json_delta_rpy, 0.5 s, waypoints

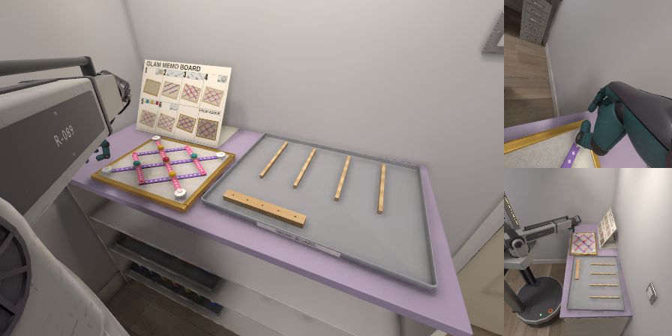R 374 519 80, 0 1 -100, -78 62 0, 3, tips 18 31 104, 18 64 104, 7 34 82, -9 31 76, -17 31 66. Base. Camera 132 -172 458, 69 42 -58, 51 -86 -1

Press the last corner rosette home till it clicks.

{"arm": {"position": {"x": -84.1, "y": -45.9, "z": 53.9}, "rotation": {"roll": -0.1, "pitch": 0.2, "yaw": 0.0}, "grip": 0.37, "thumb": {"thumb_x": -3.1, "thumb_y": -22.1, "thumb_z": 11.6}, "index": {"index_x": -3.7, "index_y": 21.4, "index_z": 11.0}, "middle": {"middle_x": 0.0, "middle_y": 2.9, "middle_z": 4.7}, "ring": {"ring_x": 0.3, "ring_y": 0.8, "ring_z": 2.0}, "little": {"little_x": -0.2, "little_y": 1.7, "little_z": 4.5}}, "base": {"forward": -0.1, "left": 0.0, "turn_left": 0.0}}
